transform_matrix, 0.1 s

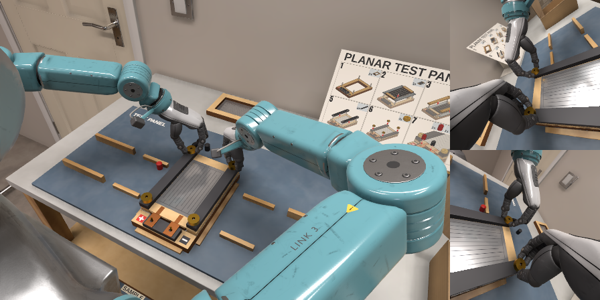R 569 -73 67, 1 0 -100, 74 68 0, 13, tips 8 32 123, 24 62 125, 7 59 123. L 568 57 68, 0 0 -100, -60 80 0, 13, tips 23 -34 123, 25 -65 125, 5 -59 124. Base. Camera 64 -313 614, 66 35 -67, 47 -88 0
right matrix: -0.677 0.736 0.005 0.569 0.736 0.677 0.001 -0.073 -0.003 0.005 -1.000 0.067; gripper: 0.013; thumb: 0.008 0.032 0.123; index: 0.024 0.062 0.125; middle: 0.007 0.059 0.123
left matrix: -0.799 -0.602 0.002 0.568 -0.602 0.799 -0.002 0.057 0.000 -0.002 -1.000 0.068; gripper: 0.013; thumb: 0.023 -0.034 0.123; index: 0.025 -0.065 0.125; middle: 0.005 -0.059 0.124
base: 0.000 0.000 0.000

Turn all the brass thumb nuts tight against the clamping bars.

right matrix: -0.674 0.739 0.003 0.567 0.739 0.674 0.001 -0.071 -0.001 0.003 -1.000 0.068; gripper: 0.000; thumb: 0.013 0.040 0.121; index: 0.023 0.058 0.124; middle: 0.006 0.057 0.123
left matrix: -0.805 -0.594 0.000 0.566 -0.594 0.805 -0.002 0.055 0.001 -0.002 -1.000 0.068; gripper: 0.000; thumb: 0.020 -0.040 0.121; index: 0.024 -0.061 0.124; middle: 0.005 -0.057 0.124
